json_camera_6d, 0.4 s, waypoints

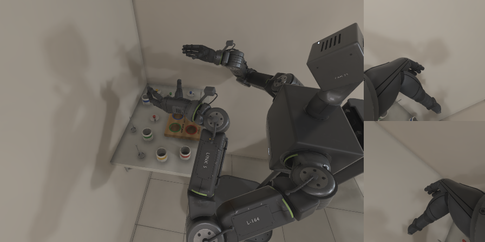R 32 -298 736, -92 23 -32, -39 -69 62, 81, tips 13 -10 103, 18 89 104, 3 90 105, -11 90 102, -24 88 86. L -55 -111 539, -34 -76 55, 94 -30 16, 81, tips 13 10 103, 18 -89 104, 3 -89 105, -11 -90 102, -24 -88 86. Camera 804, 1 -64 -77
{"right": {"position": [0.032, -0.298, 0.736], "rotation": [0.075, -0.688, -0.721, -0.386, -0.687, 0.615], "gripper": 0.081, "thumb": [0.013, -0.010, 0.103], "index": [0.018, 0.089, 0.104], "middle": [0.003, 0.090, 0.105], "ring": [-0.011, 0.090, 0.102], "little": [-0.024, 0.088, 0.086]}, "left": {"position": [-0.055, -0.111, 0.539], "rotation": [-0.044, -0.572, -0.819, 0.939, -0.303, 0.161], "gripper": 0.081, "thumb": [0.013, 0.010, 0.103], "index": [0.018, -0.089, 0.104], "middle": [0.003, -0.089, 0.105], "ring": [-0.011, -0.090, 0.102], "little": [-0.024, -0.088, 0.086]}}

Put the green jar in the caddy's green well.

{"right": {"position": [0.018, -0.288, 0.728], "rotation": [0.074, -0.691, -0.719, -0.409, -0.679, 0.610], "gripper": 0.081, "thumb": [0.013, -0.010, 0.103], "index": [0.018, 0.089, 0.104], "middle": [0.003, 0.090, 0.105], "ring": [-0.011, 0.090, 0.102], "little": [-0.024, 0.088, 0.086]}, "left": {"position": [-0.062, -0.100, 0.529], "rotation": [-0.041, -0.572, -0.819, 0.930, -0.320, 0.178], "gripper": 0.081, "thumb": [0.013, 0.010, 0.103], "index": [0.018, -0.089, 0.104], "middle": [0.003, -0.089, 0.105], "ring": [-0.011, -0.090, 0.102], "little": [-0.024, -0.088, 0.086]}}
